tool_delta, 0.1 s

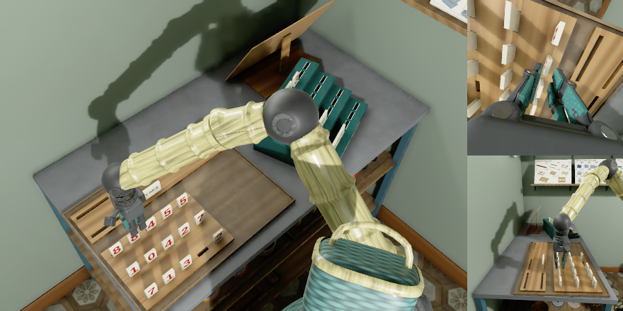R -290 1240 693, 0 100 1, -68 0 73, 22. Base. Camera 1337, 0 80 60, 100 0 0

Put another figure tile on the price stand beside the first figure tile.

R504501504500500500500 B500500500
